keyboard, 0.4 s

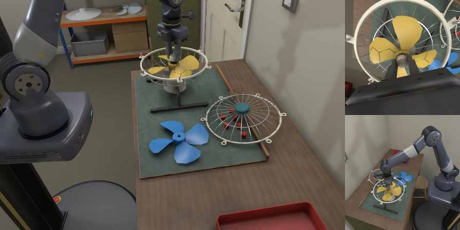R -16 464 913, 0 100 0, 73 0 -68, 29. Base. Camera 1465, -3 64 77, 100 4 0

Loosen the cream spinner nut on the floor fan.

> r3 q30 x28
